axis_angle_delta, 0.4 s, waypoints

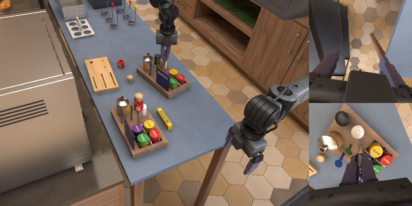R 230 -319 146, 0 0 -100, -93 37 0, 14. L 254 298 179, 0 0 -100, 0 -100 0, 94. Base. Camera 698 592 851, -30 -64 -71, -92 38 5

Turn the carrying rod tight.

right position: 0.1 0.1 0.0; rotation: 0.00 0.00 -1.00 53.6; gripper: 0.0
left position: 0.0 0.0 0.0
base: 0.0 0.0 0.0
